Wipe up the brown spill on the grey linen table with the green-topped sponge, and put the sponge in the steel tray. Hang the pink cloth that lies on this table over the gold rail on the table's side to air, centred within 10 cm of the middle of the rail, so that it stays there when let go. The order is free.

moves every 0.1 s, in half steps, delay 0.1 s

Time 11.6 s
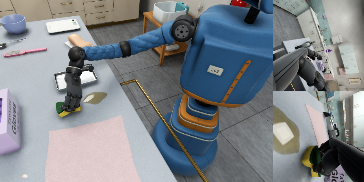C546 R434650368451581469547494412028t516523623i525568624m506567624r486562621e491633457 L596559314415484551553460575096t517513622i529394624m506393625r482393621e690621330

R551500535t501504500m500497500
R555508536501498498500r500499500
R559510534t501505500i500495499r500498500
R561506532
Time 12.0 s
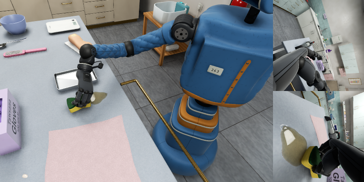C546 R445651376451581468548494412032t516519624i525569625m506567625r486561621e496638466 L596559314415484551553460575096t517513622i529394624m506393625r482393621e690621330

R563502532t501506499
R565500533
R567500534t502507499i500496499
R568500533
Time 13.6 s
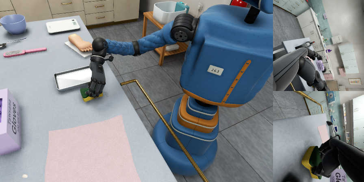C546 R453652390452582469548495412037t516515624i525569625m506567625r486559621e507645478 L596559314415484551553460575096t517513622i529394624m506393625r482393621e690621330

R476498472
R507498478
R537498497
R558498516
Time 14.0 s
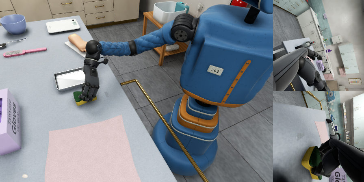C546 R449652384452582469548495412037t515514624i525569625m506567625r486559621e501642473 L596559314415484551553460575096t517513622i529394624m506393625r482393621e690621330

R569500528
R569500534
R567500534
R562498534
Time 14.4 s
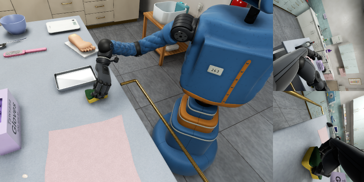C546 R463652390451581469548495412037t515515624i525569625m506567625r486559621e509646479 L596559314415484551553460575096t517513622i529394624m506393625r482393621e690621330

R543492532
R521482528
R497466525
R475452524
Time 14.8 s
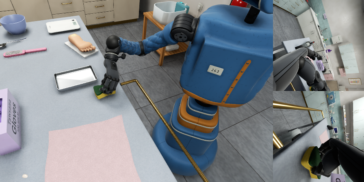C546 R470650396452582469548495412037t516515624i525569625m506567625r486559621e515649484 L596559314415484551553460575096t517513622i529394624m506393625r482393621e690621330

R454450528
R441456533
R435466537
R435472537
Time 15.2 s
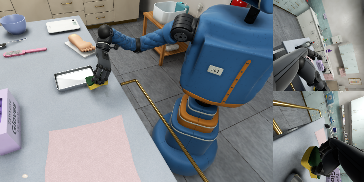C546 R459640402452582468548494412036t516515624i525569625m506567625r486559621e509643484 L596559314415484551553460575096t517513622i529394624m506393625r482393621e690621330

R450478530
R469484519
R486490509
hold
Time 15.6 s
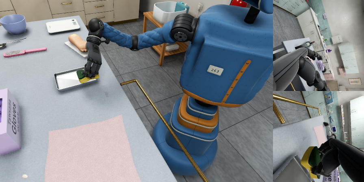C546 R449637408452582468548494412036t516515624i525569625m506567625r486559621e505639483 L596559314415484551553460575096t517513622i529394624m506393625r482393621e690621330

R503496502500502500500
hold
hold
R494500505
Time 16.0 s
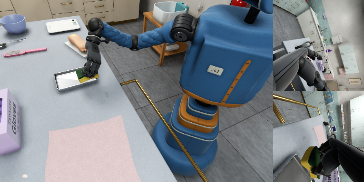C546 R449637408452582469547494412036t516515624i525569625m506567625r486559621e505639483 L596559314415484551553460575096t517513622i529394624m506393625r482393621e690621330

R480502513
R462504521
R449506529
R439510535
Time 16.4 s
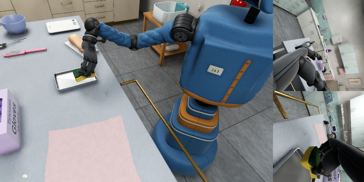C546 R442638411452582469547494412036t516515624i525569625m506567625r486559621e504638483 L596559314415484551553460575096t517513622i529394624m506393625r482393621e690621330

R439514535500502500500
R453522527
R470530517
R486534509
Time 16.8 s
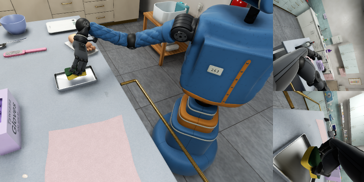C546 R430643418452582469547494412036t516515624i525569625m506567625r486559621e500635481 L596559314415484551553460575096t517513622i529394624m506393625r482393621e690621330

R498534503
R503526502
R503516502m500498499
Rt501503499i500502500m500504500r499507501
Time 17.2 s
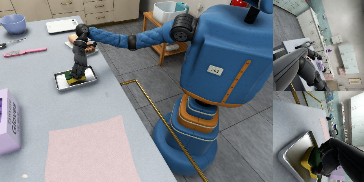C546 R429650418452582469547494412036t516515624i525569625m506567625r486559621e502637481 L596559314415484551553460575096t517513622i529394624m506393625r482393621e690621330

Rt501495499i501512500m500514500r499515501
R502500501t501491500i502518500m500518500r498527500
Rt501492500i501515499m500517499
Rt501494500i501510499m500512499
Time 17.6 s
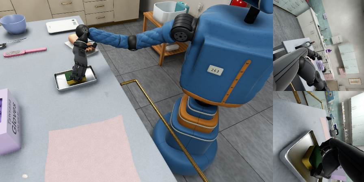C546 R429651418452582469546494412060t516507624i527584625m506583625r484581622e502637481 L596559314415484551553460575096t517513622i529394624m506393625r482393621e690621330

Ri500503499m500504499r500505499
Rt500499500
Rt500501500i500499500m500498500
hold
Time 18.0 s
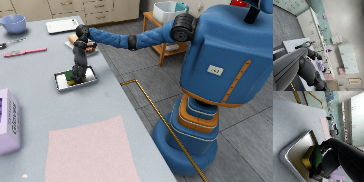C546 R429651418452582469546494412071t517503624i527590624m506590624r484589621e502638481 L596559314415484551553460575096t517513622i529394624m506393625r482393621e690621330

hold
R502492501 L503494502
R503480502499500502500e499490494 L505482504e498484503
R503464502e500478493 L504466505e498468509
